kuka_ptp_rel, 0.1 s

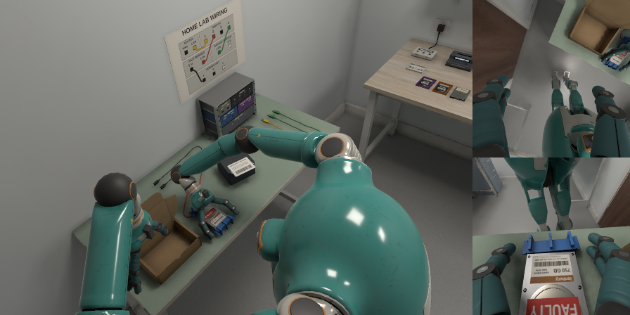R joints 79 39 -94 49 140 -102 -48, 396 -176 22, -77 34 -54, 40 91 1, 114, tips 0 -66 145, 12 65 146, -12 65 147. L joints 104 63 -54 104 -69 111 -19, 406 169 360, 0 0 -100, 0 -100 0, 126, tips 0 75 145, 12 -74 147, -12 -74 147. Torso joints 474. Base. Camera 12 481 1077, 30 -65 -70, -94 -32 -9

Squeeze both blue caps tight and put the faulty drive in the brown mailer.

R: PTP_REL {A1 0.01, A2 -0.20, A3 0.03, A4 -0.31, A5 -0.01, A6 -0.12, A7 -0.04}
